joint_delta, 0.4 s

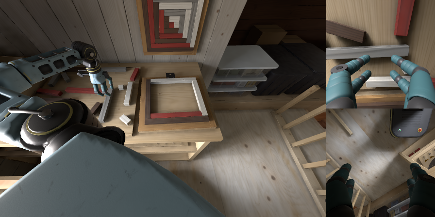R joints 117 98 -98 135 101 -106 -51, 309 -350 210, 0 0 -100, 0 100 0, 112, tips 19 -66 131, 19 66 131, -19 66 131, -19 -66 131. L joints 87 116 -96 108 -91 81 28, 269 565 85, 0 -1 -100, 80 60 0, 40, tips 18 28 131, 19 -28 131, -19 -28 131, -19 28 131. Torso joints 603. Base. Head 38 55. Camera 108 45 552, 45 35 -82, 61 -79 0

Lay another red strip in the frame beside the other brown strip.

R500499500500500499501500t500500500i500500500m500500500r500500500 L507480491262527496264500i500500500m500500500r500500500 B500500500 E499500
